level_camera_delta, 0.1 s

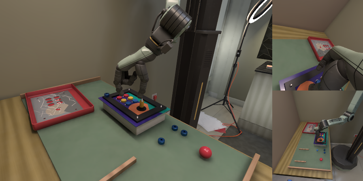R -14 226 482, 0 100 1, -97 0 24, 28, tips 20 23 149, 20 89 150, 8 52 89, -13 49 80. Base. Camera 1166, 1 41 91, 100 -3 0

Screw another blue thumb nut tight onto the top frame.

R536500463499467500499t500500500i500500500m499500499r500500500 B500500500
